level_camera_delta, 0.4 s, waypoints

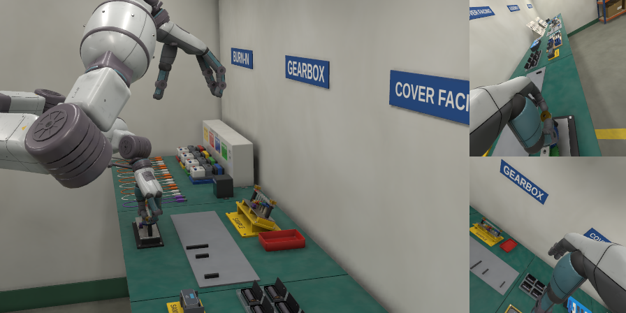R -116 152 1407, 0 100 0, 94 0 33, 119, tips 21 -14 152, 30 130 154, 6 130 155. L -288 610 1798, 0 100 -2, -59 2 81, 10, tips 27 -36 133, 26 -77 136, 9 -55 79. Base. Camera 691, -1 22 98, 100 2 0

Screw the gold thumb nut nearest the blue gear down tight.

R501500501 L502501502500500500509t498507500i499492499m500500505 B500500500
